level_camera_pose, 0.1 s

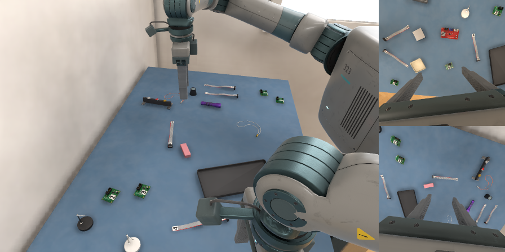R -8 428 700, 6 100 0, 4 0 100, 68. L 111 451 149, 0 100 0, -7 0 100, 128. Base. Camera 639, 1 64 77, 100 -2 0
R498607425506600500504500600068 L528613287500600500493500600128 B500500500

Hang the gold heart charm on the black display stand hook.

R492614439508600500509500600056
